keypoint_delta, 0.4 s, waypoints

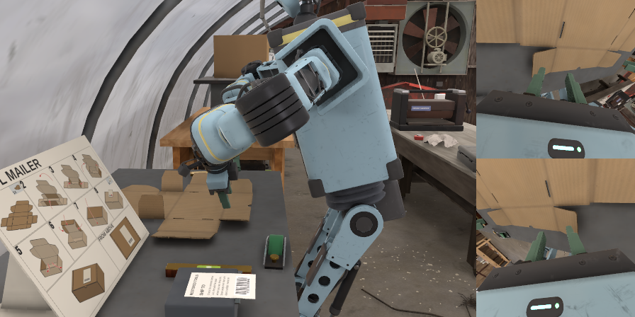R -4 360 1368, 9 86 -50, 6 49 87, 41. L -31 358 1037, 17 86 49, 6 -50 86, 40. Base. Camera 446, 0 24 97, 100 0 0

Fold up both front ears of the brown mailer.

R499560531505474478505488469 L496559472506477519507489526 B500500500
